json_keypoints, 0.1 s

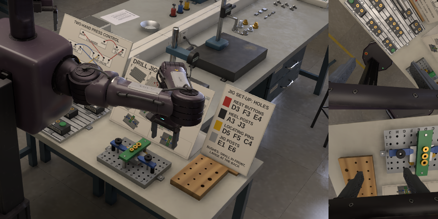R 364 -342 193, 0 0 -100, 8 100 0, 80. L 367 249 454, 0 0 -100, 64 -77 0, 110. Base. Camera -858 -992 1274, 73 39 -57, 52 -85 8
{"right": {"points": [364.1, -341.8, 313.1, 360.3, -392.0, 193.2, 368.7, -291.9, 193.1]}, "left": {"points": [367.1, 248.8, 573.6, 408.9, 199.0, 453.6, 325.6, 298.8, 453.6]}, "base": [0.0, 0.0, 0.000]}

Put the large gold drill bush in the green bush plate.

{"done": true}
